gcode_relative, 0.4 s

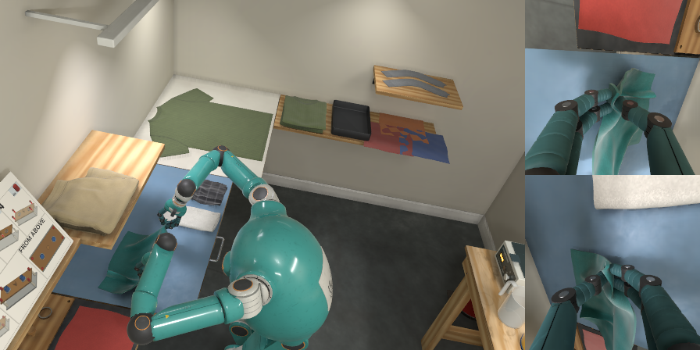R 465 -181 916, 34 1 -94, -94 0 -34, 1, tips 0 -13 146, 12 3 148, -12 6 147. L 462 102 918, 36 -1 -93, 93 -1 36, 1, tips 0 10 146, 12 -9 146, -12 -7 147. Base. Camera 68 1099 2351, 2 -77 -64, -98 -14 13

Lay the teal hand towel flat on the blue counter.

T1 G91 G1 X-13.4 Y-3.9 Z42.1 A0.1 B-4.7 C0.1 S0.0
T2 G91 G1 X-13.5 Y-0.6 Z41.9 A0.1 B-4.8 C0.2 S0.0
